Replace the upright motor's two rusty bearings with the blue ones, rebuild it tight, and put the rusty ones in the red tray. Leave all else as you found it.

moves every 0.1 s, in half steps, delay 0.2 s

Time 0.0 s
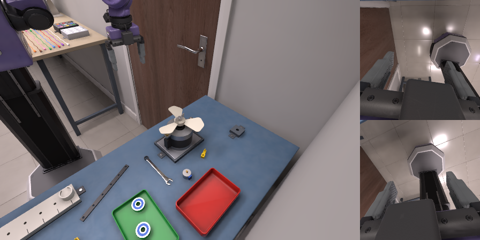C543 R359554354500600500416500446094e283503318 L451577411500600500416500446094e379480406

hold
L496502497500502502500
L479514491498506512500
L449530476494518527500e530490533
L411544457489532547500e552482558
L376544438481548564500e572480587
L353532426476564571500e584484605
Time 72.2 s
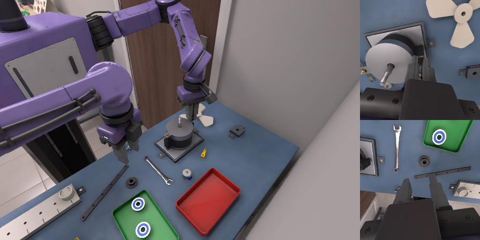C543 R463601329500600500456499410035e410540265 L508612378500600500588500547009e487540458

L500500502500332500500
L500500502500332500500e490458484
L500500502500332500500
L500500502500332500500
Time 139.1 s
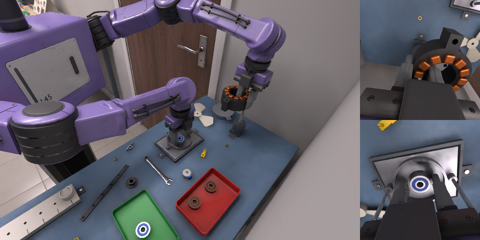C543 R498630369500600500428500431045e441557309 L552595377499600500431499572028e489533432

R496462499
R498434500
R498408500
R492388487500510500500 L477488495
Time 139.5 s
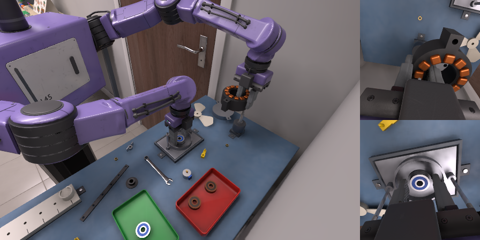C543 R498628368500600500428500431045e441556308 L552595377499600500431499572028e489533432

R485374465500526500500 L447488486
R472384425500542500500 L411490475
R458410383500552500500 L376490466
R447446349500558500500 L352492459
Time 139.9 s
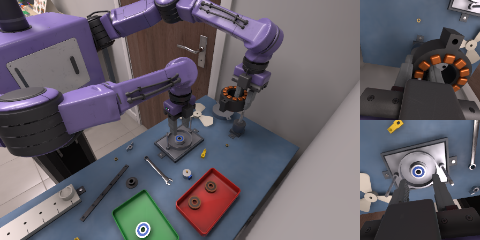C543 R497613366500600500424500435045e440548306 L549595376499600500431499572028e489532433

R442478328500560500500 L339496453
R441506320500562500500 L335502452
R439526319500564502500 L335508454
R439540321500564502500e400528379 L350516460
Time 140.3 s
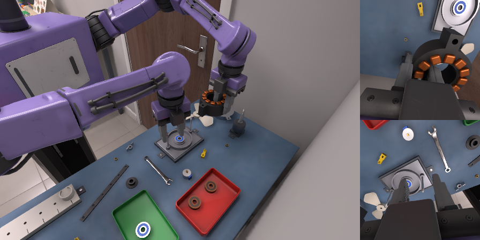C543 R491604345501600500409501459045e432542289 L529595370500600500431500572028e485525440

R441550324500564502500 L373526468
R441560324498562502500 L408536477
R442570326498562502500 L445540486
R448576343498560502500 L473532494
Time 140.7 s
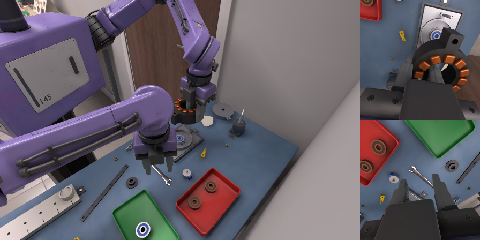C543 R482609319501600501400501490045e418544270 L508599364500600500431500572028e482520440

R455582364500554500500
R466576402500542500500
R476568440
R488548472 L496492501
